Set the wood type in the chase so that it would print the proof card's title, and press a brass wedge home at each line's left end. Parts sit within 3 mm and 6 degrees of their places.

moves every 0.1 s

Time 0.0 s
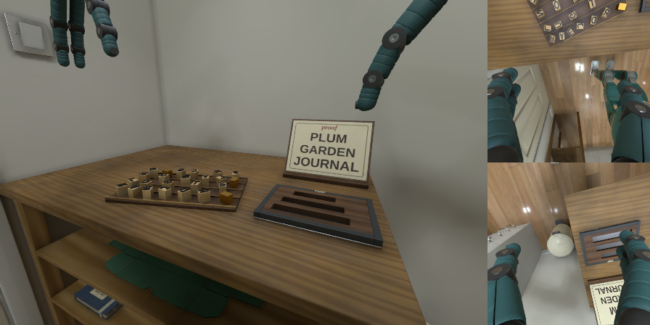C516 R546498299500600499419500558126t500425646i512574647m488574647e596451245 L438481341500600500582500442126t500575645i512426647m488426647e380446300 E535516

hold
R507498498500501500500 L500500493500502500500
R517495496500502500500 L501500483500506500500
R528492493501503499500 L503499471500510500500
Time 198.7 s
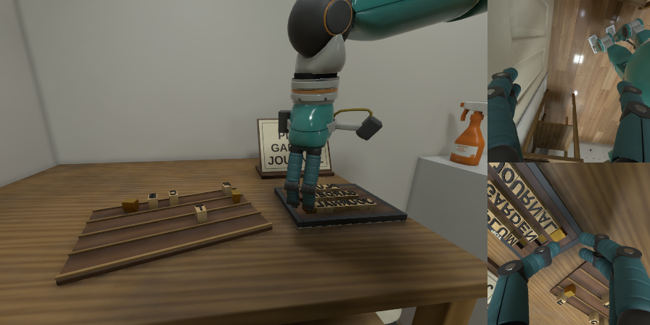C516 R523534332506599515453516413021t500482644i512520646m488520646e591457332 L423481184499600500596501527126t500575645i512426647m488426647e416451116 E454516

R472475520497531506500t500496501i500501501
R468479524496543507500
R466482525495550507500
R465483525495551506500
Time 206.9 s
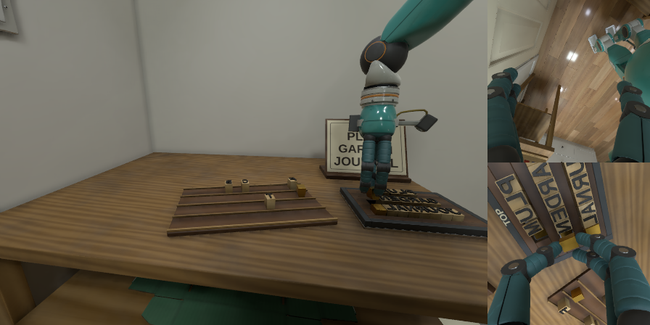C516 R559537345497598481454482413014t500483645i512516647m488512645e592426314 L423481184500600500596500527126t500575645i512426647m488426647e416451116 E454516

R501502500499502500500
R501505499497505499500
R501507499496504499500
R501506500498502500500
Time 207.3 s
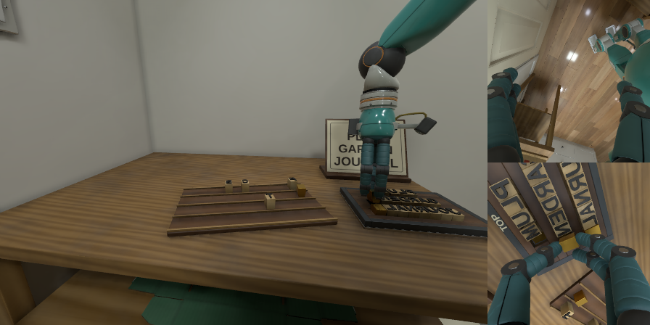C516 R560539344497598478450479416014t500483645i512516647m488512645e593428316 L423481184500600500596500527126t500575645i512426647m488426647e416451116 E454516

R501504501
R501502502
R500501501503500499500
R500501499507500499500
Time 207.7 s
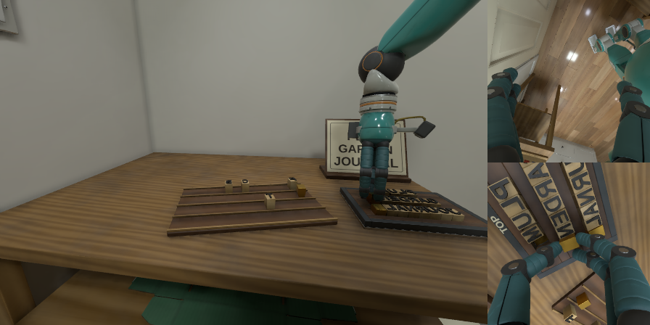C516 R560540345497598479449481416014t500483645i512517647m488512645e593429316 L423481184500600500596500527126t500575645i512426647m488426647e416451116 E454516

R500501498509500499500
R500501498509500498500
R499501498508500498500
R499500497507500499500
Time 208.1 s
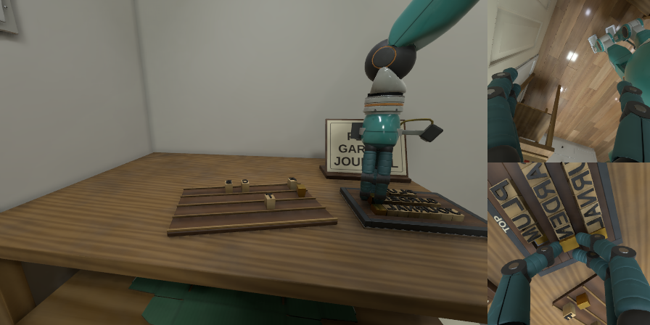C516 R560541344500600492449493414014t500483645i512517647m488512645e590424314 L423481184500600500596500527126t500575645i512426647m488426647e416451116 E454516

R500500498505500500500
R500500499
hold
hold
Rt500503499i500494498
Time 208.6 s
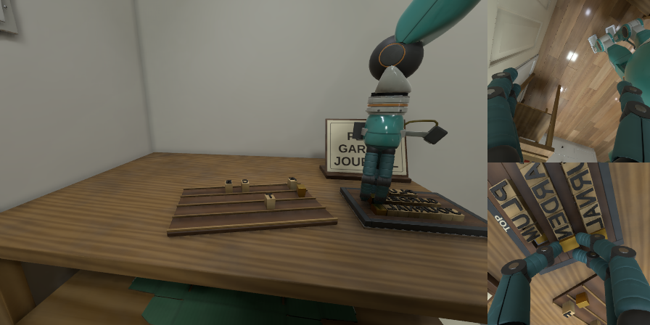C516 R560541344500600497449497414014t500483645i512517647m488512645e589422313 L423481184500600500596500527126t500575645i512426647m488426647e416451116 E454516

R500500501t500501500i500498500
Rt500499500i500501500m500501500
Rt500498500i500502500m500503500
R500496500t500496500i500504500m500504500
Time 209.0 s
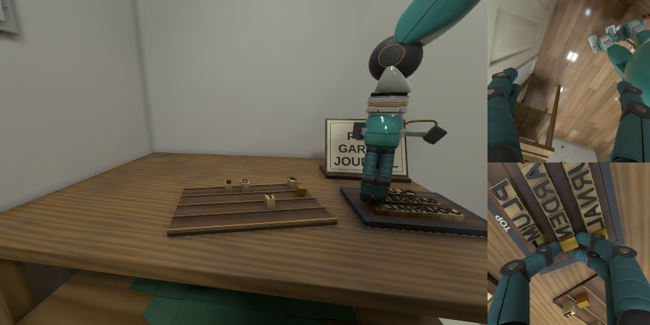C516 R560541344500600496449497414017t500481645i512518647m488513645e589422313 L423481184500600500596500527126t500575645i512426647m488426647e416451116 E454516

R500491500i500504500m500504500
R499490499501503498500
R497493497502509497500m500503501
R495497496503517496500t500499500m500504502
